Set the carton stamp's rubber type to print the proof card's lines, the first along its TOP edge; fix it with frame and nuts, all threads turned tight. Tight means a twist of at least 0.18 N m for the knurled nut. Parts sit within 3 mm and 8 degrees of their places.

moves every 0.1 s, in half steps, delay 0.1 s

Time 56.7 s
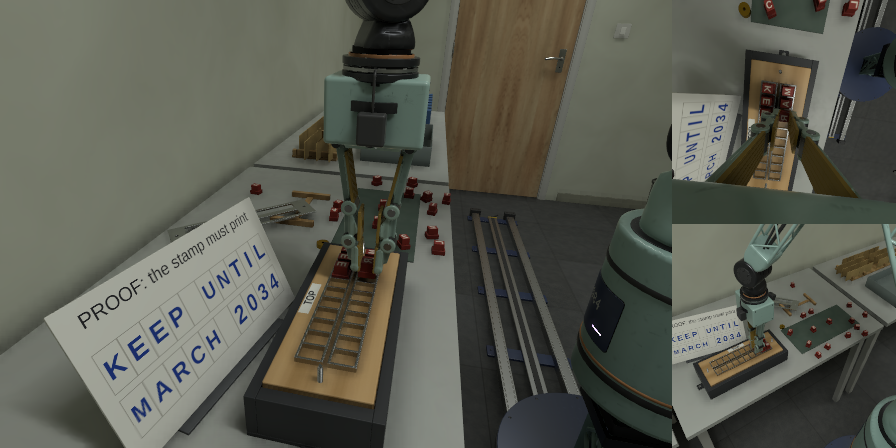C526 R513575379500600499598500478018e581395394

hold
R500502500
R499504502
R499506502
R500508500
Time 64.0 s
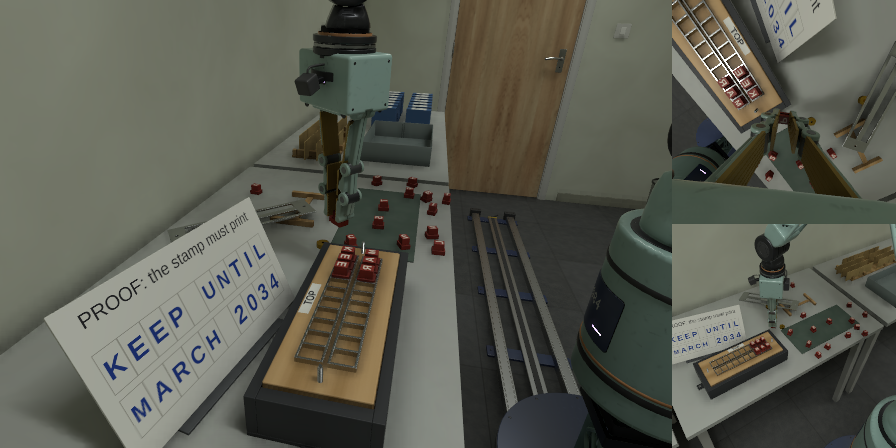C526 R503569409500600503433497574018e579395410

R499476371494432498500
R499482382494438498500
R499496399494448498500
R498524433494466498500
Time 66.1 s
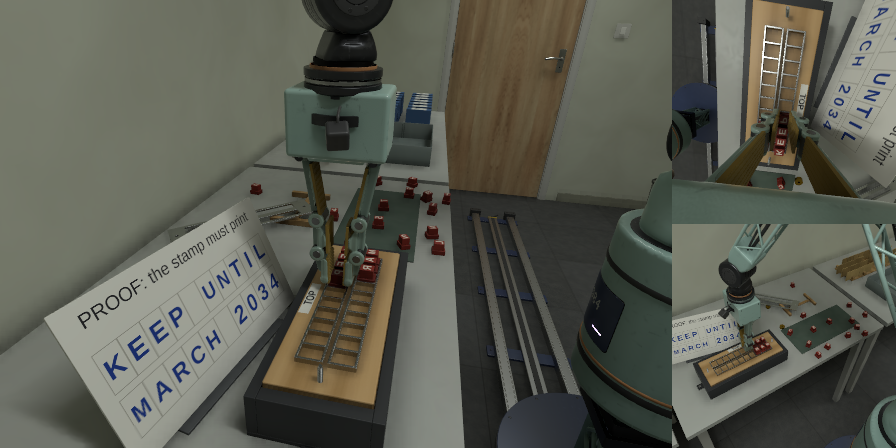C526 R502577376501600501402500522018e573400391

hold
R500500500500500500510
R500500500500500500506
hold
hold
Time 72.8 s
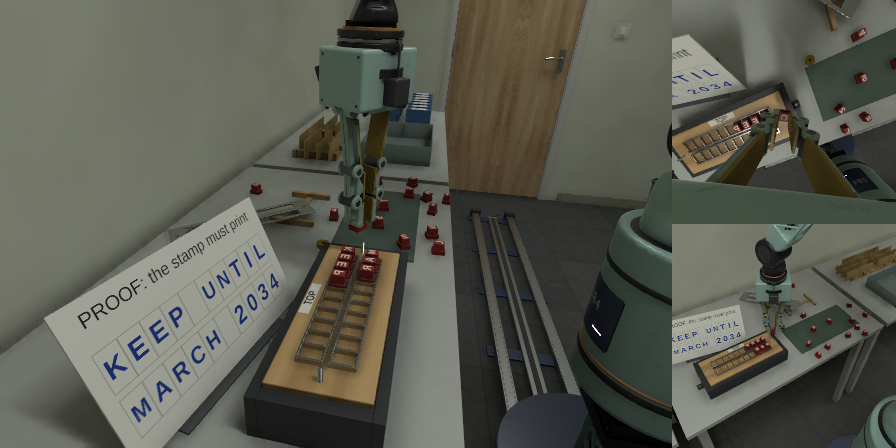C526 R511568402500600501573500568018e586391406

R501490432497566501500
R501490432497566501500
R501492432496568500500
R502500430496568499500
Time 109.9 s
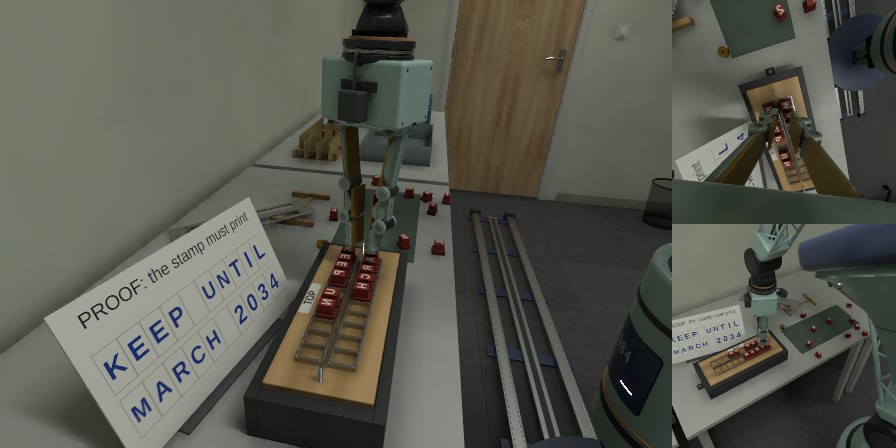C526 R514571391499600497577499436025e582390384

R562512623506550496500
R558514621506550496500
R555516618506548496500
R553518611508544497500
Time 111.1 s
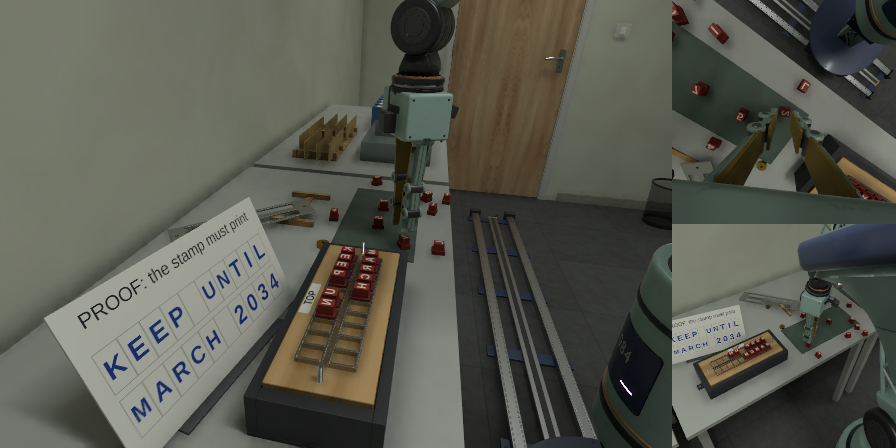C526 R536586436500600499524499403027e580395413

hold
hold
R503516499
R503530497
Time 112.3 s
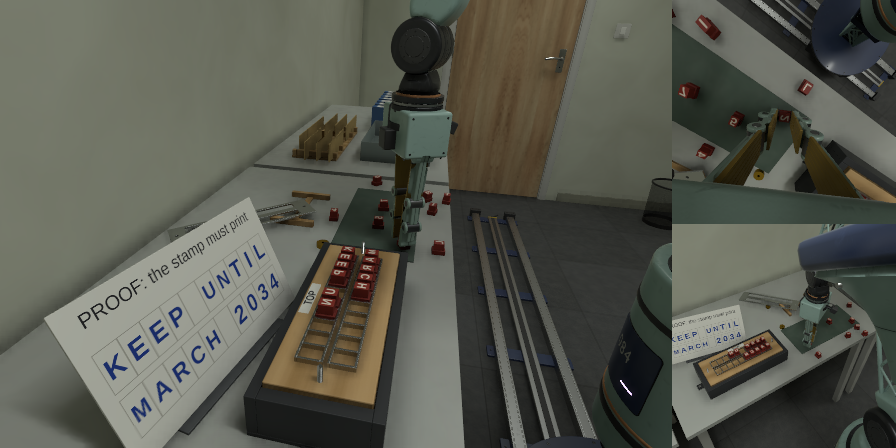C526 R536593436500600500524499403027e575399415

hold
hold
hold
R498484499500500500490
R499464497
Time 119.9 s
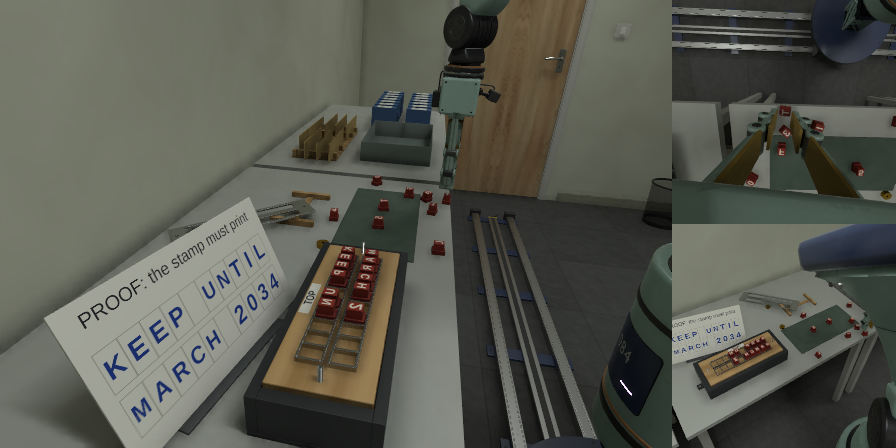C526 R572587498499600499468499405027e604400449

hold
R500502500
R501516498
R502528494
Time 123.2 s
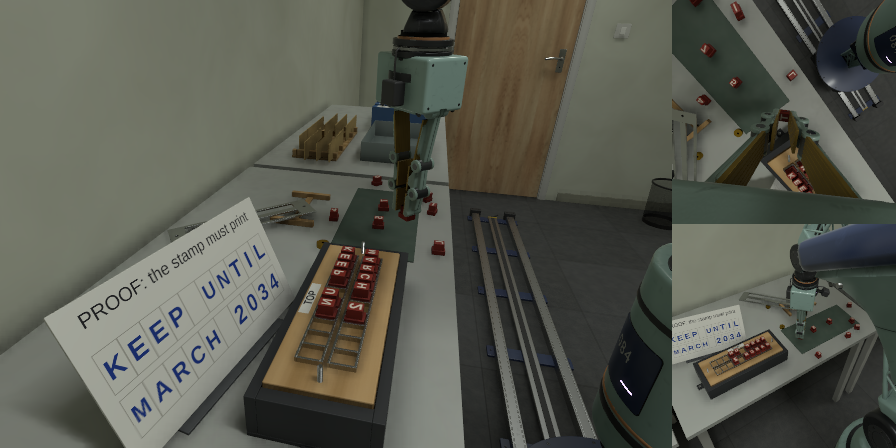C526 R532570418501600503555502417018e592387395

R437482381493462502500
R437482381491462501500
R439482382491460501500
R439482382491460501500
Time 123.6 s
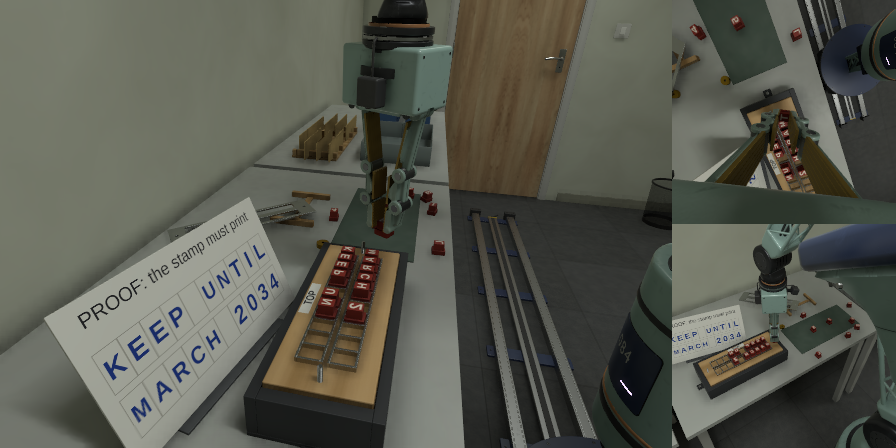C526 R518566393501600503577501436018e588387382

R437482381493462502500
R435482380493462502500
R441494387493464502500
R447510400493466502500
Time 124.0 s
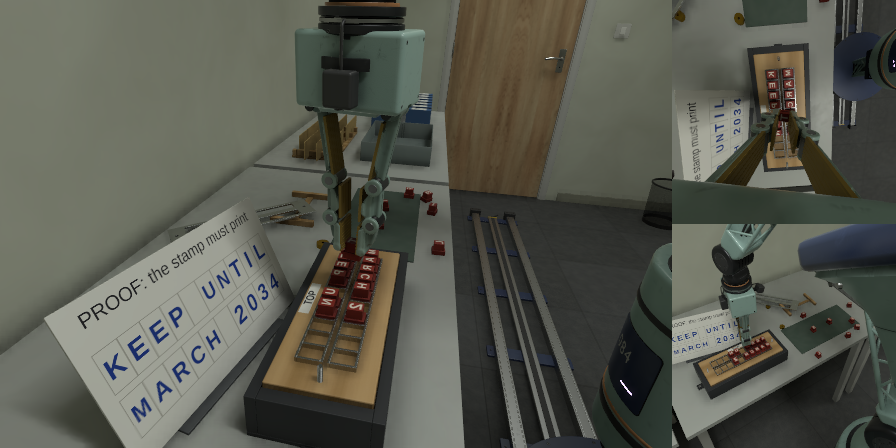C526 R505561368501600503592500461018e583389370

R461536429493476502500
R479558466
R493560491494498504500
R500542500
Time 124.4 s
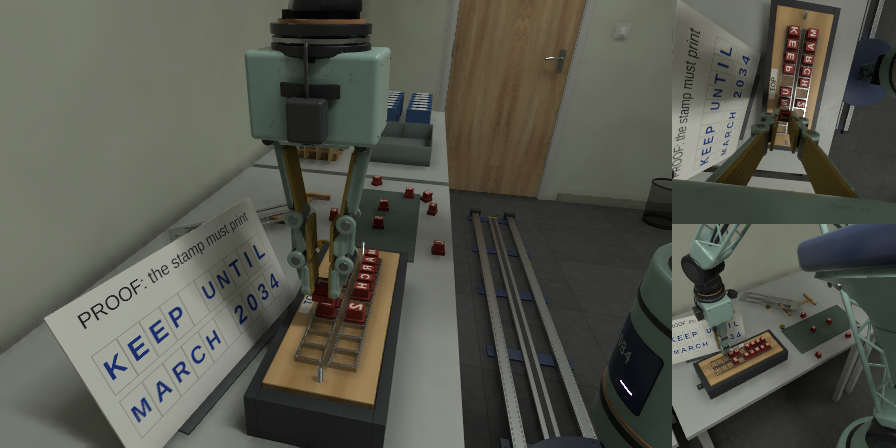C526 R497568352502600502597499478018e572395363

R502522501
R500514500
hold
hold
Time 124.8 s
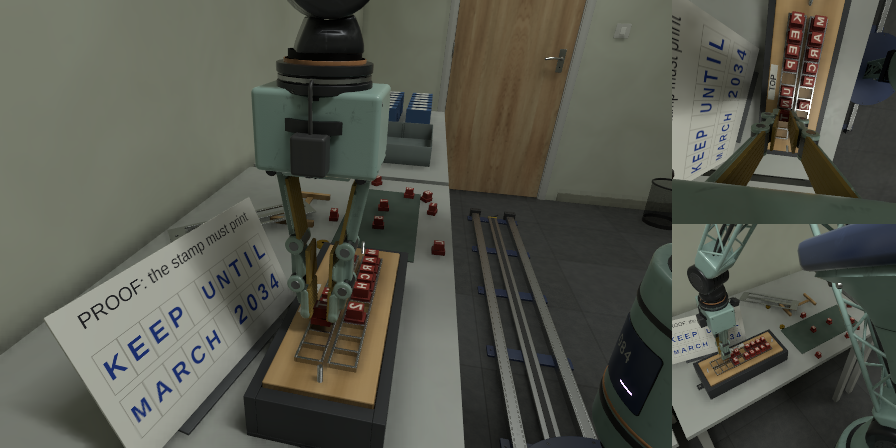C526 R497574352500600500597500478018e569397363

hold
R497502501
R497504501
R500506500
R500508500
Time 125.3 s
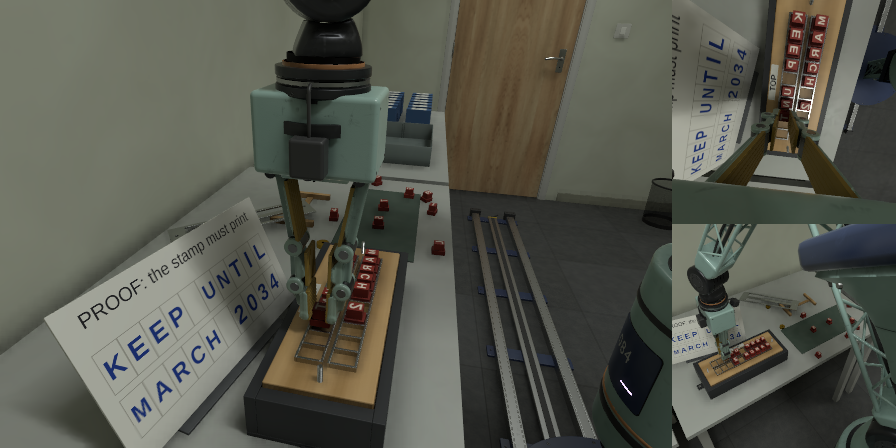C526 R497575352500600500597500478018e568397363

R500510500
R500510500
R500508500
R500504500
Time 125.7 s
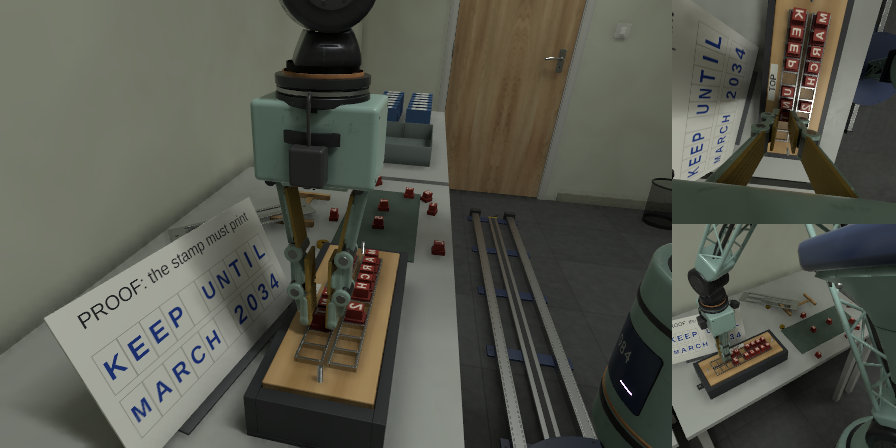C526 R497577352500600500597500478018e567398363

hold
hold
R500500500500498500510
R500500500500498500506
R500500500500500500500
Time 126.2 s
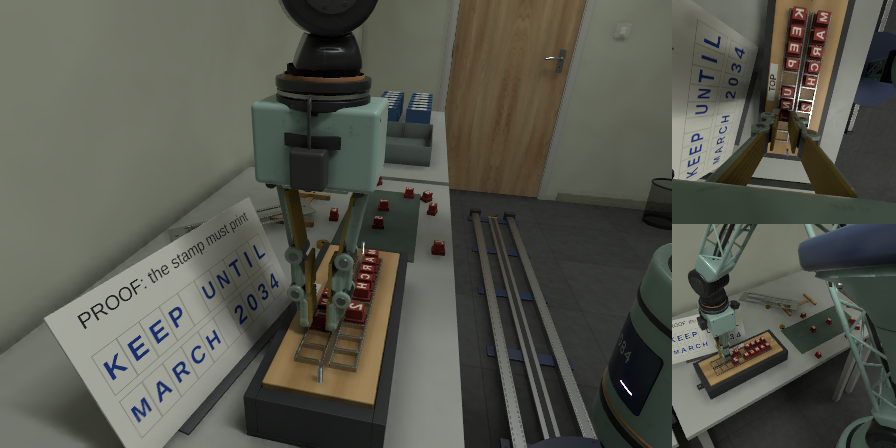C526 R497577352500600500598500478018e567398362

hold
hold
hold
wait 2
R500484500
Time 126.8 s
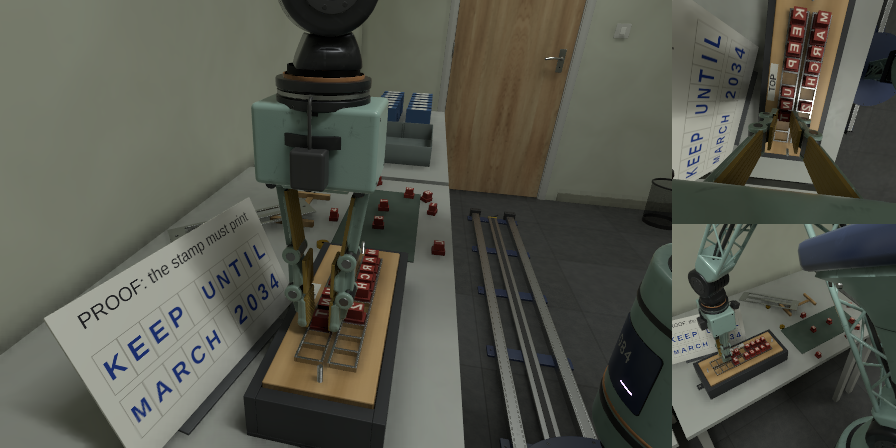C526 R497577352500600500598500478024e567398362

R500468504
R508456533500496500500
R514460568500490500500
R520478602500484500500
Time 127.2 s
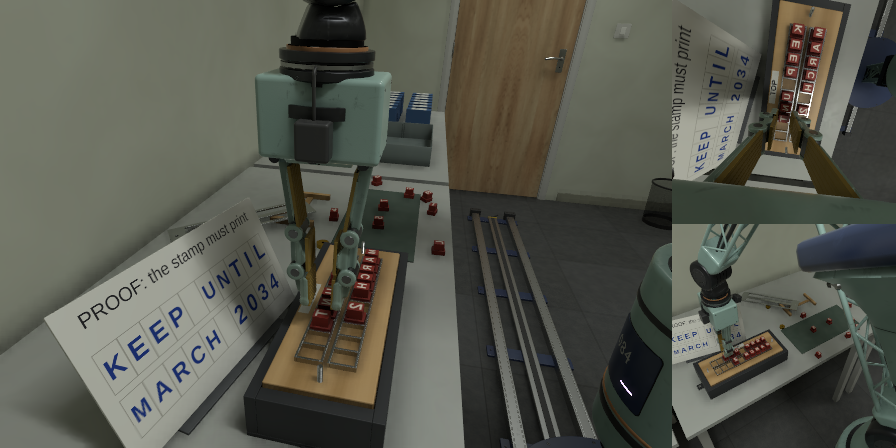C526 R498570357500600500598500480024e571395364

R523500623501480498500
R524512636501480498500
R529512636503480499500
R529512636504480500500
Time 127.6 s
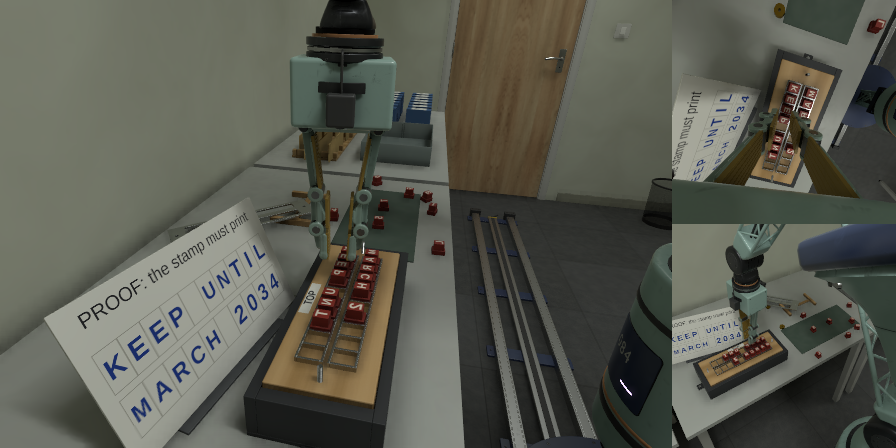C526 R503570384500600498600500495024e576393378

R527514635504480500500
R527512635505480498500
R527512635507480498500
R527512635507480498500
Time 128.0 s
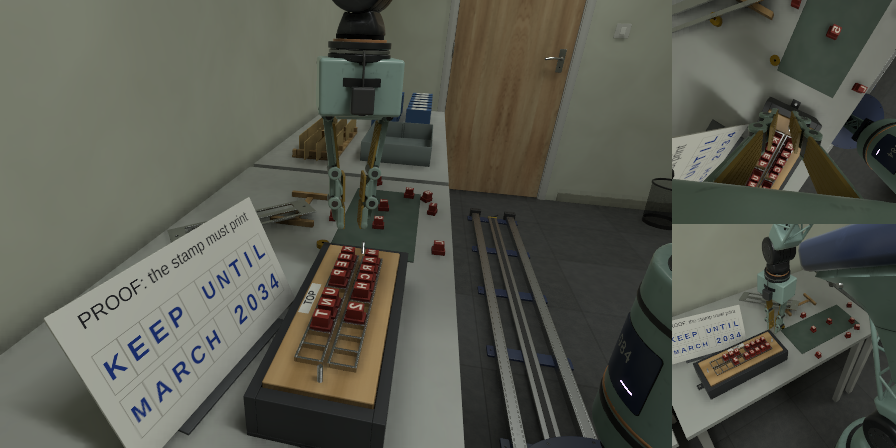C526 R509572413500600497599501510024e577393394

R529514636507480498503
R529514636507480498500
R526512637506478500500
R526512637507478498500
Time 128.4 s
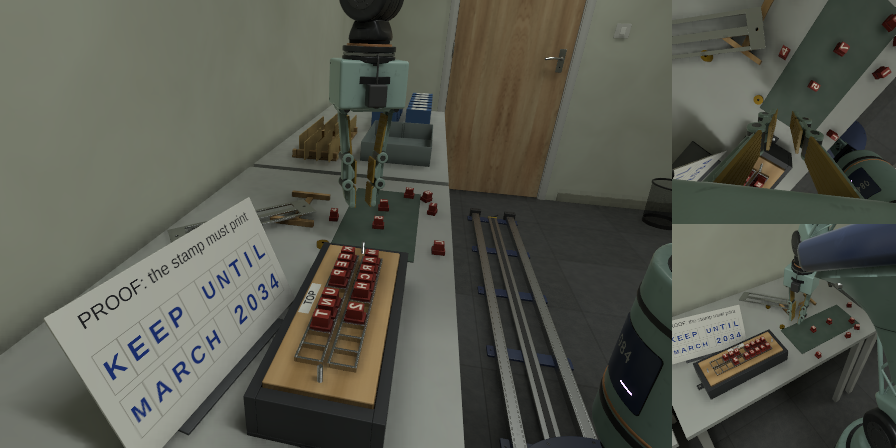C526 R515575442500600497597501526027e578396410

R527512635507480498500
R526512637507480498500
R528512638507480498500
R528514638507480498500
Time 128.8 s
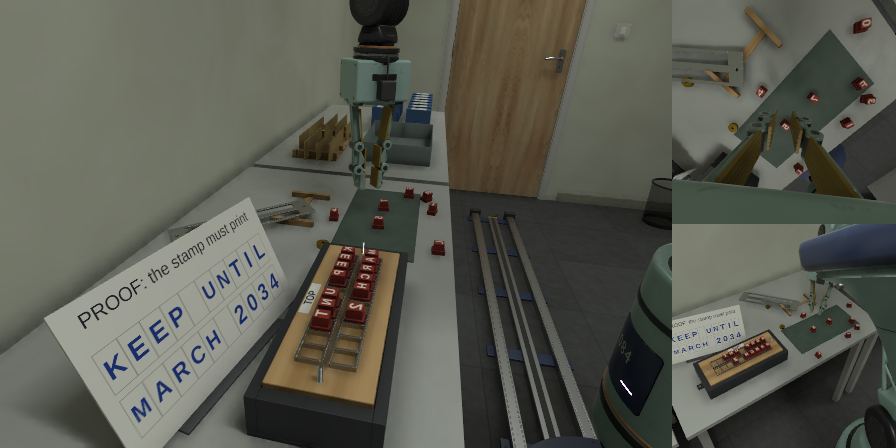C526 R520577471500600497591501541027e580400426

R529514636506480500500
R527514635506480500500
R527514635505480498500
R525512630505480498500
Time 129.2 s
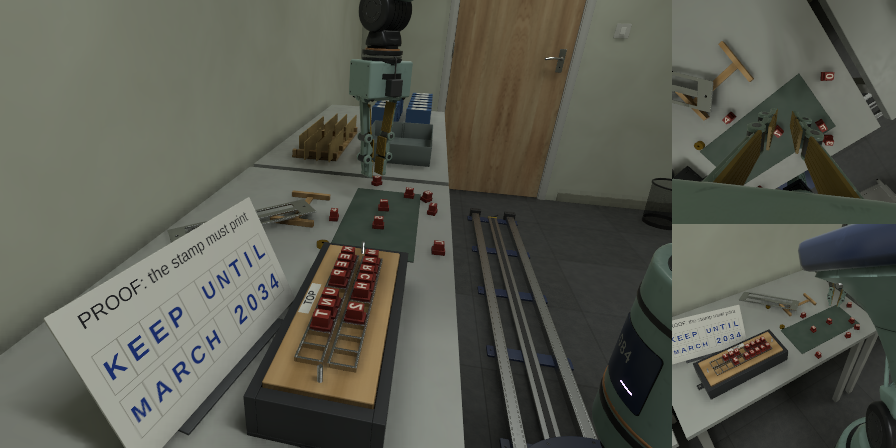C526 R526580500499600498584502554027e582406443

R523514623506482500500
R520516602506486500500
R516518579506488500500
R509524544
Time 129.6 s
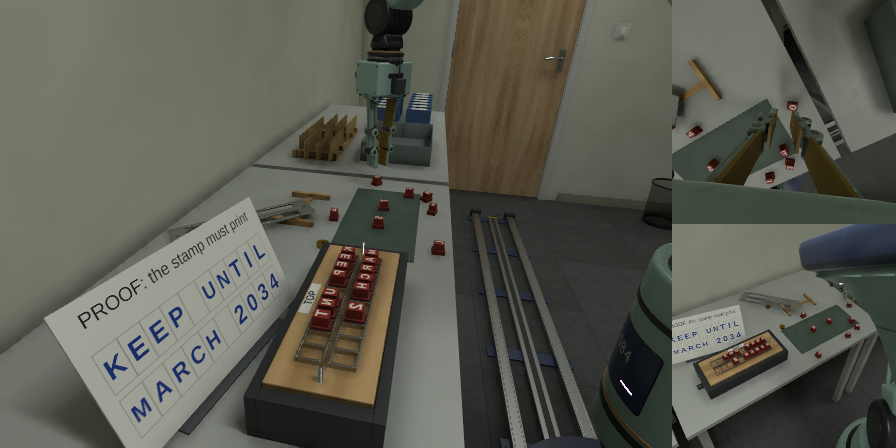C526 R531582524500600497576502565027e584415458

R502526518
R497522501
R498512499
hold
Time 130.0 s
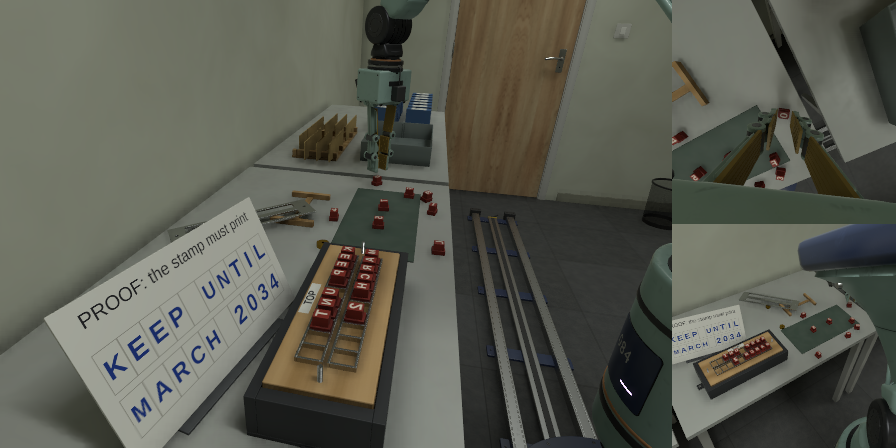C526 R532587528500600499575501566027e583418463

hold
hold
R501516496
R504530495
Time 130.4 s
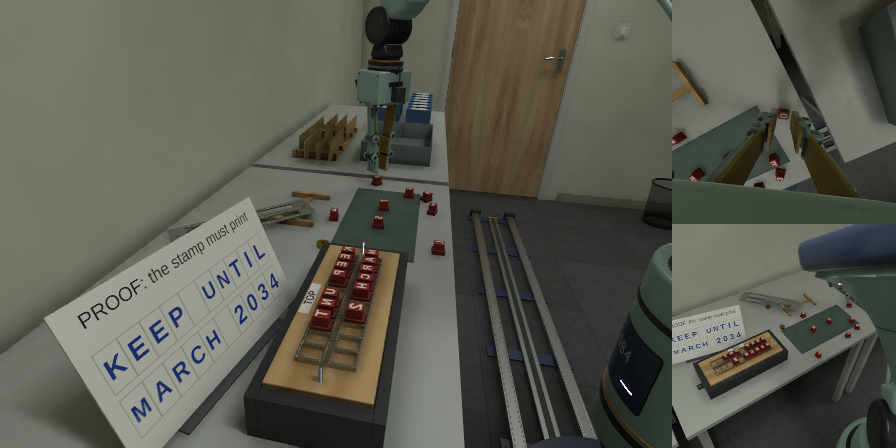C526 R532587528500600500575500566027e583418463

R503534497
R501524498
R500514500
R500506500
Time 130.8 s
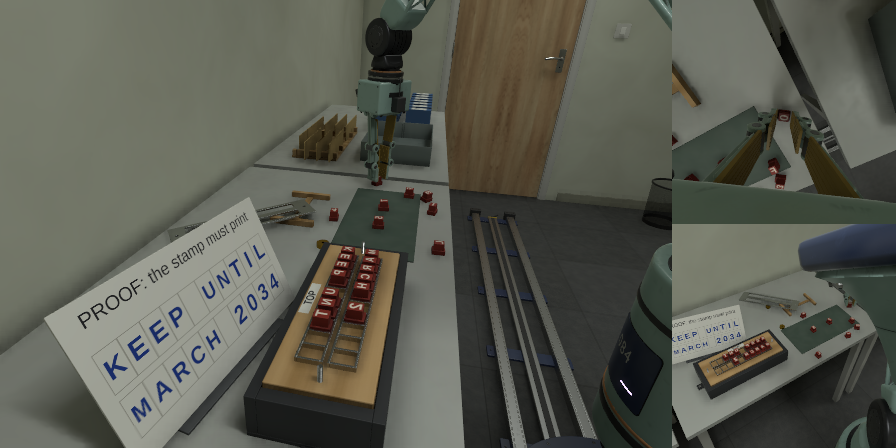C526 R532594527500600500575500566027e581421465

hold
R500500500500500500485
hold
hold
hold
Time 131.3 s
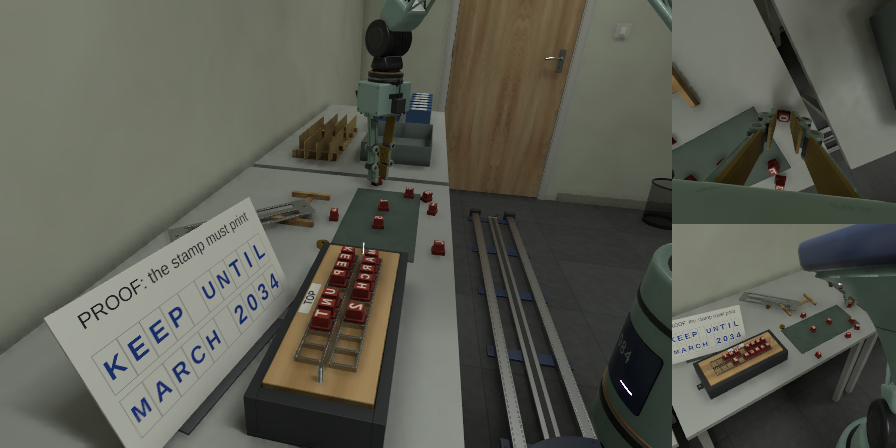C526 R532594527500600500575500566027e581421465

hold
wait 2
R500500500500500500490
hold
hold
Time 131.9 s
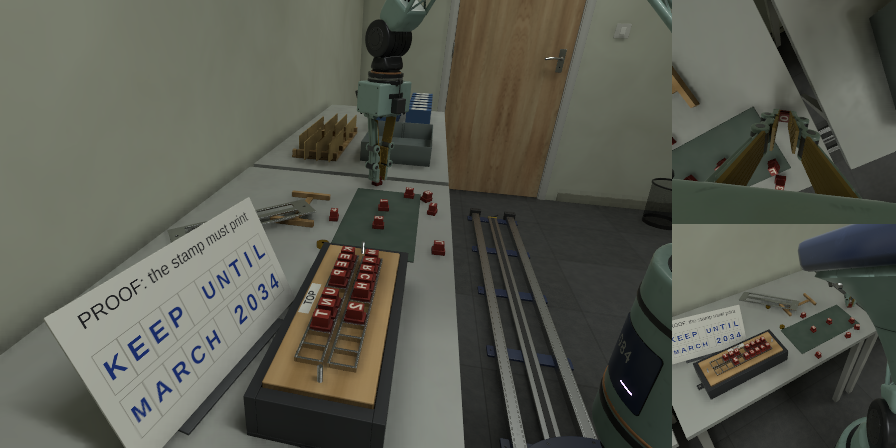C526 R532594527500600500575500566018e581421465

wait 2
R498488493500502500500
R496476481500504500500
R492472448501508498500
R488478414501512498500
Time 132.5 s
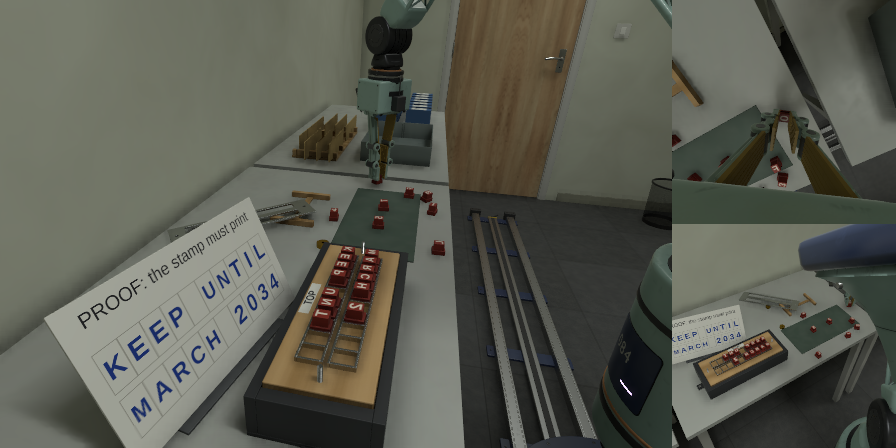C526 R532591525500600500576500565018e581419463

R484478386501516498500
R481476377498518499500
R481478372496518500500
R481478372494520500500
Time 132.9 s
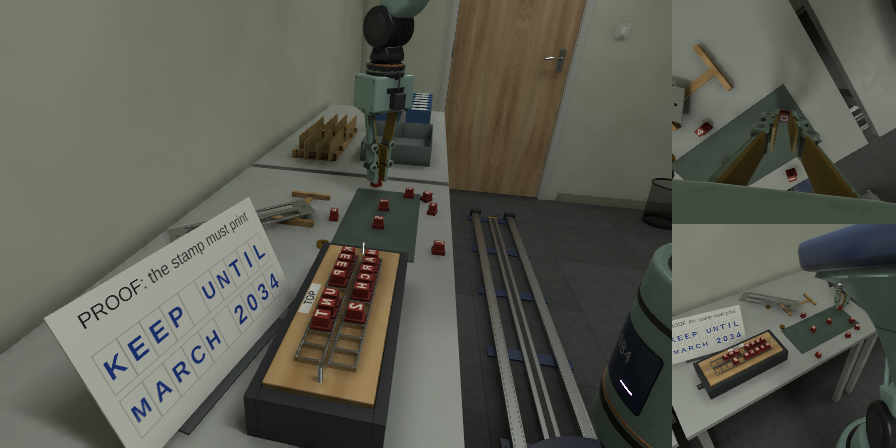C526 R529587503500600503583499556018e580410448

R481476372494520500500
R481476372494520500500
R481478372494518500500
R481478372494518500500
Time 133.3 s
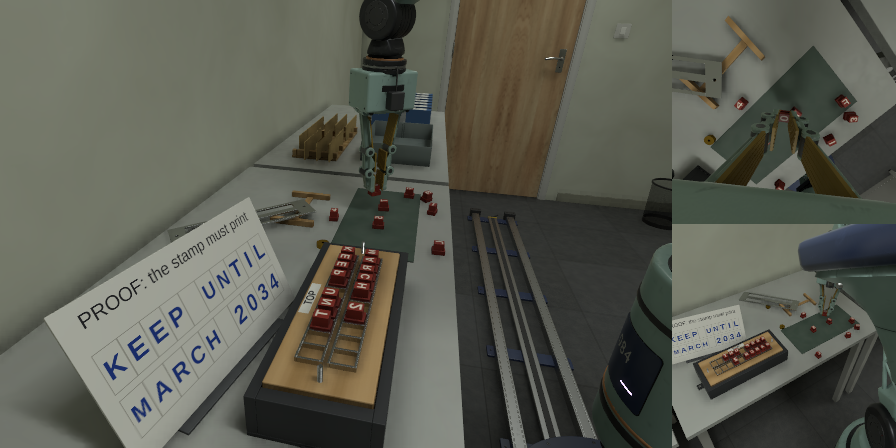C526 R525581475500600503591499542018e580402430

R481476372494518500500
R481476372494520500500
R481478372494520500500
R481478372494518500500
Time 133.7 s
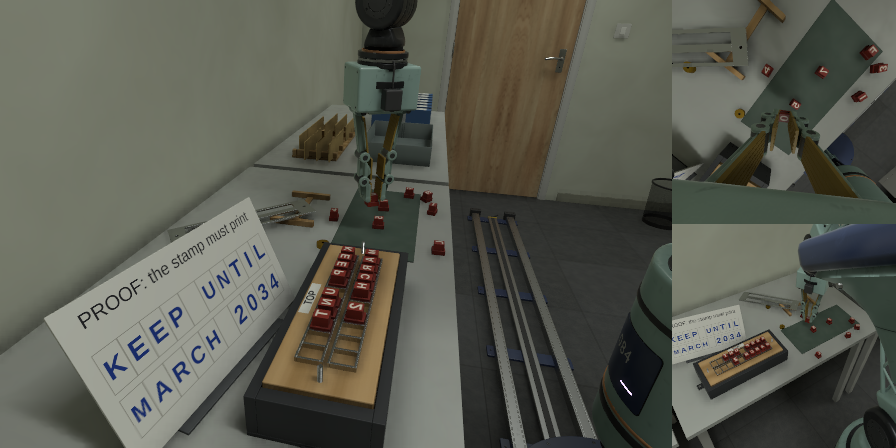C526 R520576448500600503596499529018e580395413

R481476372494518500500
R482478371494520500500
R479478372493520502500
R479478372493518502500
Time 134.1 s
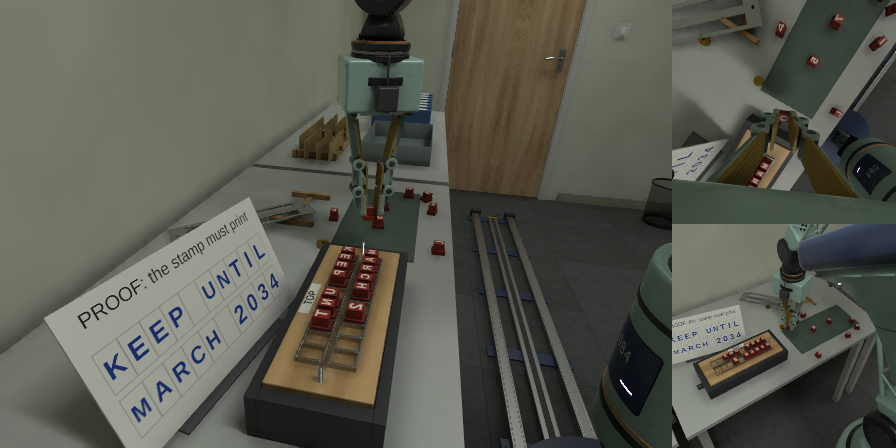C526 R517572420500600503599499514018e582391396

R479478372492518499500
R482476371492520499500
R479478372492520499500
R479478372493518502500
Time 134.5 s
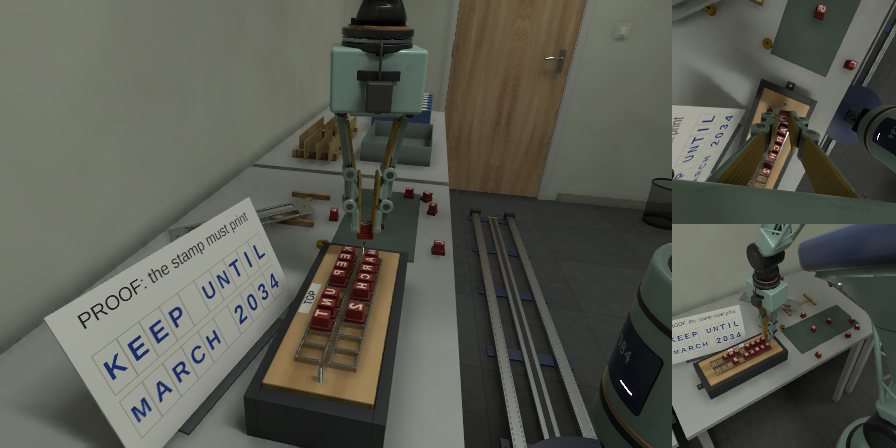C526 R512567392500600503600500500018e584389382

R479478372493518502500
R481480372494520500500
R481496383494518500500
R483518401492514499500
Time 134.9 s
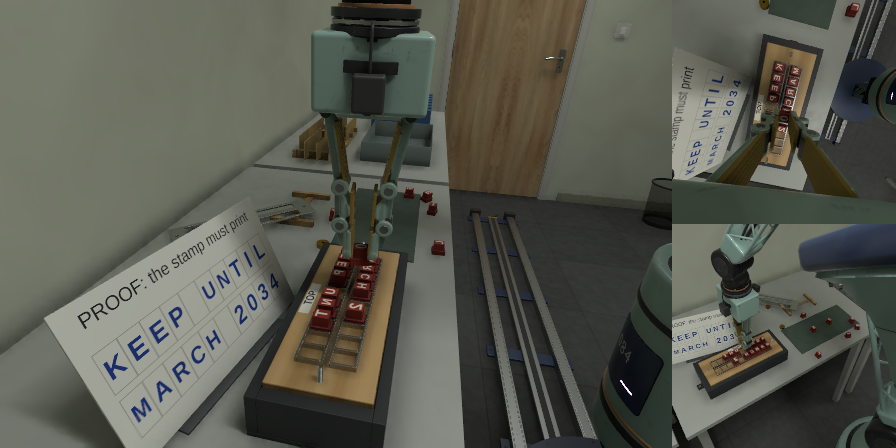C526 R509562365500600503599501485018e585388369

R489542440492508499500
R494558476
R497550497
R499532502
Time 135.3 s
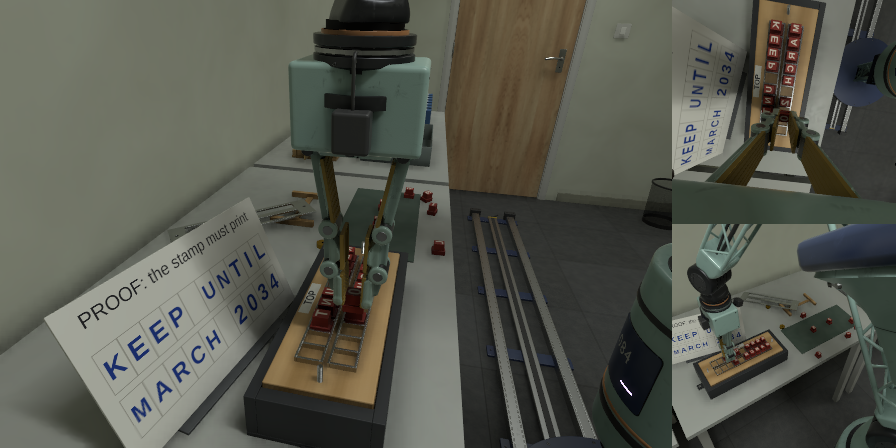C526 R506570350501600502598499478018e577392362

R499516502
R500510500
R500504500
hold
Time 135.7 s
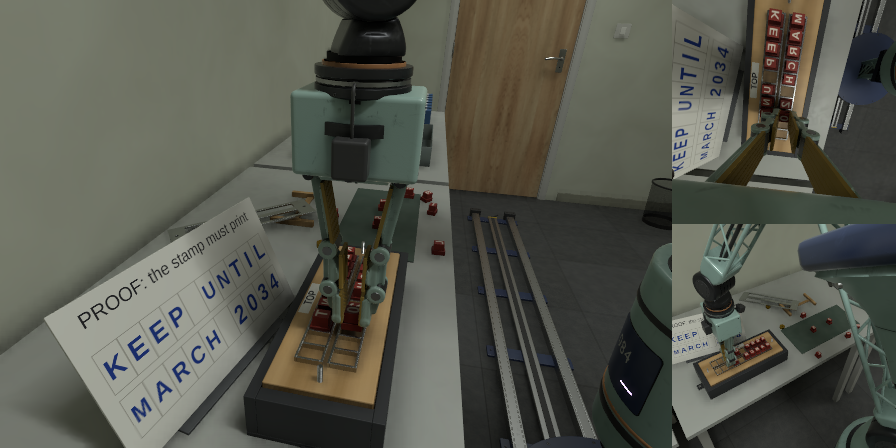C526 R506574351501600500598499478018e574394362

hold
R498502499
R498504499
R500506500
R500506500
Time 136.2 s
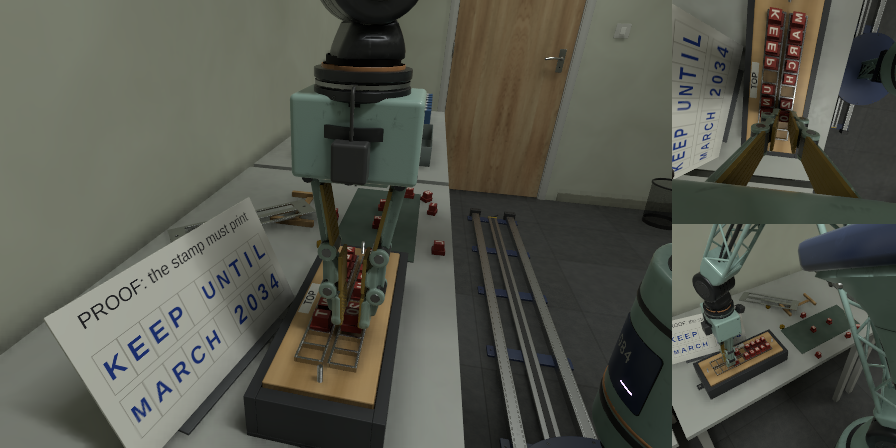C526 R506575350501600500598499478018e573394362

R500510500
R500512500
R500508500
hold
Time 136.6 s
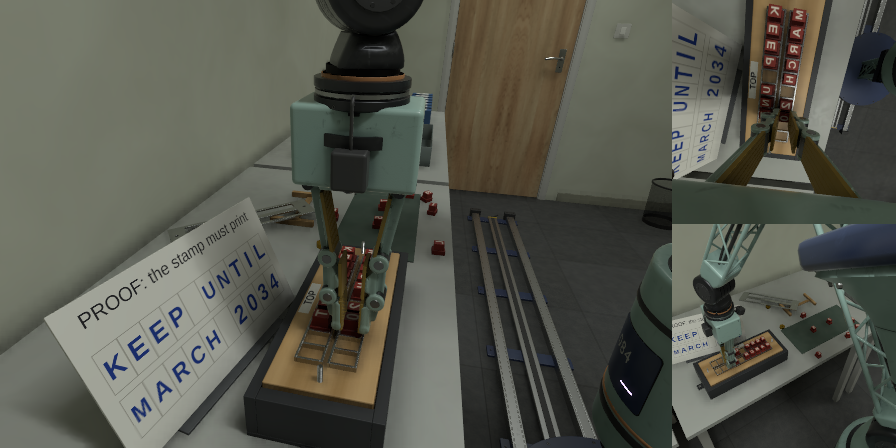C526 R506577350501600500598499478018e572395361

hold
R500502500500500500510
R500500500500500500506
hold
hold
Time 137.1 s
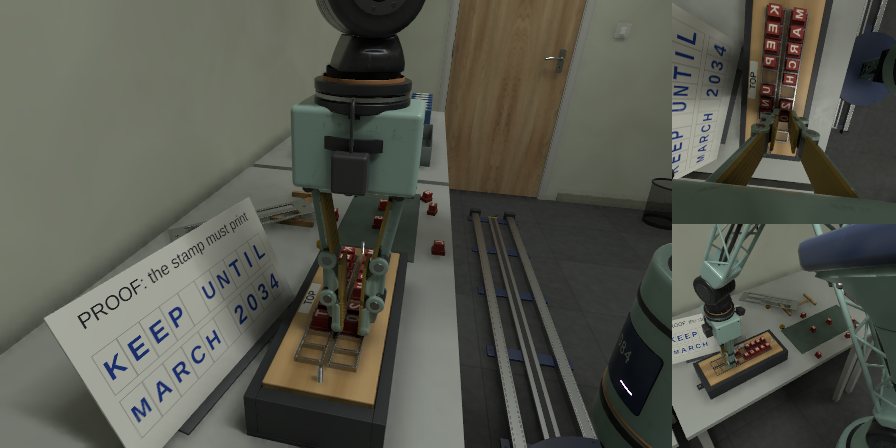C526 R506577350501600500598499478019e572395361

hold
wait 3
R500486500
R500470504
R513456528500492500500
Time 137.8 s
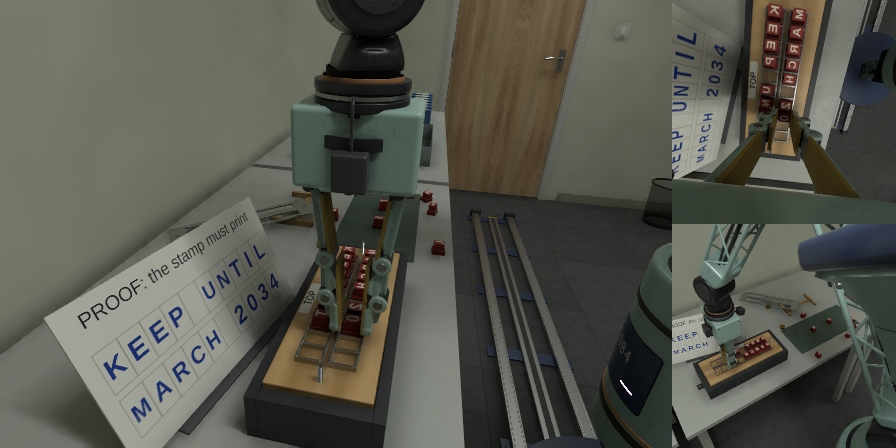C526 R506576350501600500598499478024e572395362

R524458559500482500500
R538476590500474500500
R547500611500468500500
R551512623503466499500
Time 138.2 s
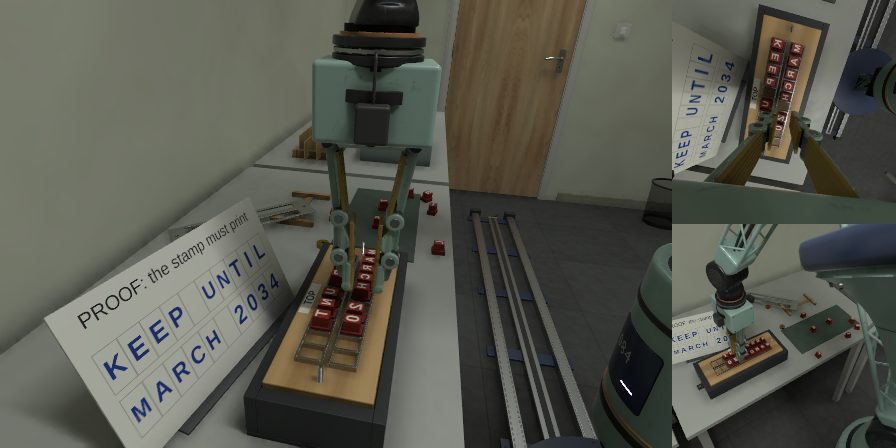C526 R511568362500600499600500490024e582390369

R555512624503466499500
R553512622504464500500
R555512624505464498500
R552512621505466498500
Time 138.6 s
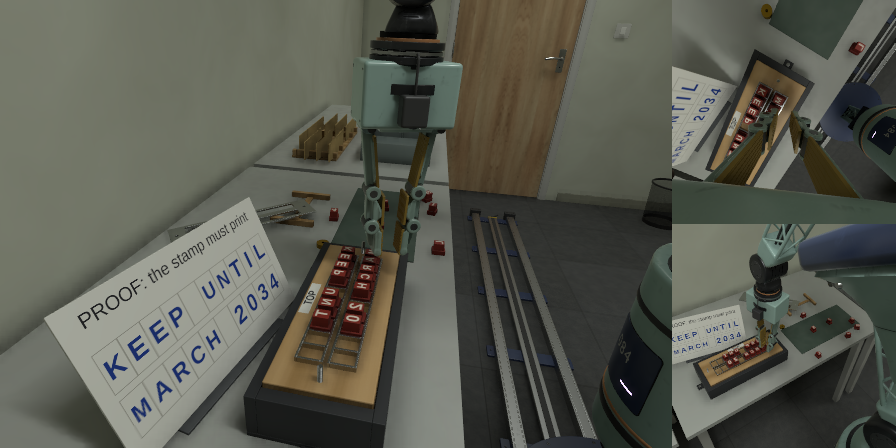C526 R522571389499600497599502517024e587387383

R550512618508466497500
R551510617508466497500
R551512617508466497503
R552514619507466498500
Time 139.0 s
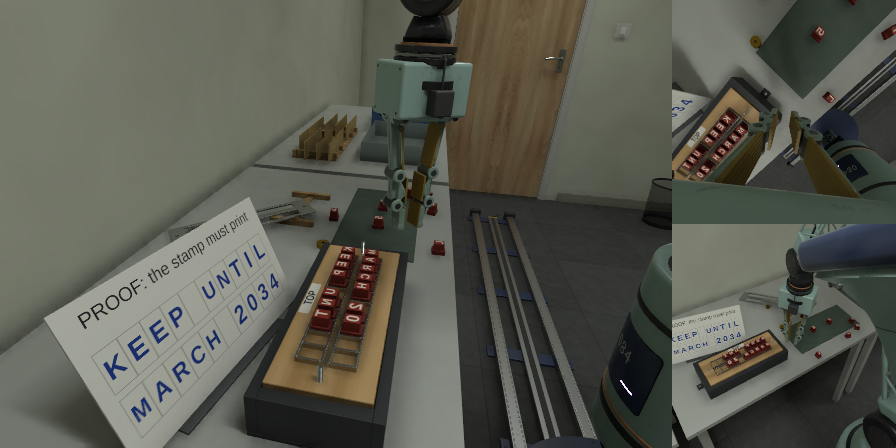C526 R533573414499600497591502542024e591387396

R551512617507466498500
R551512617508468497500
R551512617508468497500
R552512619508466497500
